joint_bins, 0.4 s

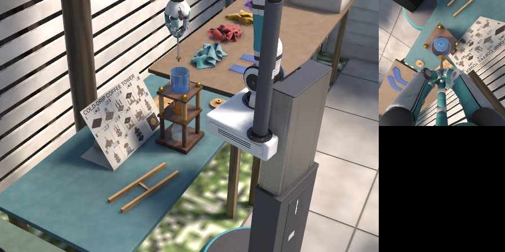R joints 2 0 106 0 74 1, 501 -14 540, 1 0 -100, 100 -5 1, 3, tips 0 -8 146, 7 -3 147, 5 8 147, -7 9 146, -9 -3 147. Torso joints 846. Base. Camera -765 1376 1438, 53 -61 -59, -76 -66 0

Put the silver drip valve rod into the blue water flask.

123 126 160 128 98 133 0 128 128 128 128 128 128 128 128 128 128 128 128 128 128 128 128 128 128 128
